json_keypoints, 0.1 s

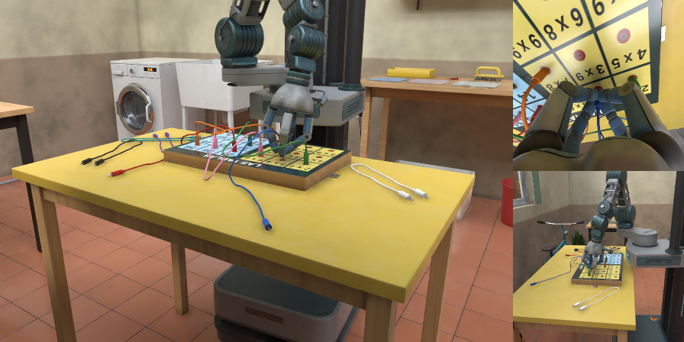R 385 119 64, 21 -12 -97, 94 28 17, 9, tips 0 -12 153, 9 0 152, 0 16 155, -16 0 156. Base. Camera 1363 548 349, -85 -44 -31, -46 89 -1
{"arm": {"points": [359.9, 133.2, 180.1, 371.5, 114.8, 61.2, 398.6, 122.9, 66.1], "thumb": [0.0, -11.7, 153.1], "index": [9.4, 0.0, 152.2], "middle": [0.0, 16.0, 154.6], "ring": [-16.5, 0.0, 155.7]}, "base": [0.0, 0.0, 0.000]}

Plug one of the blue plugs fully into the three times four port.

{"arm": {"points": [374.7, 124.5, 183.0, 372.4, 117.7, 62.8, 391.6, 123.2, 63.7], "thumb": [0.0, -9.1, 152.2], "index": [3.2, 0.0, 148.9], "middle": [0.0, 3.4, 148.0], "ring": [-1.5, 0.0, 147.8]}}
